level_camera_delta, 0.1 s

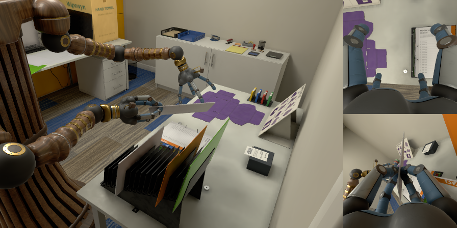R -27 545 928, 92 6 38, -8 100 4, 3, tips 0 -11 177, 12 1 177, 2 11 177, -10 -1 177. L 193 657 1276, 50 84 -19, 11 -28 -95, 195, tips 0 110 179, 110 0 179, 0 -110 179, -110 0 179. Base. Camera 896, 3 53 85, 100 -6 0

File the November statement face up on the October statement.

R496538537513514499497t501523484i471492479m490472480r532504475 L500500500t500500500i500500500m500500500r500500500 B500500500
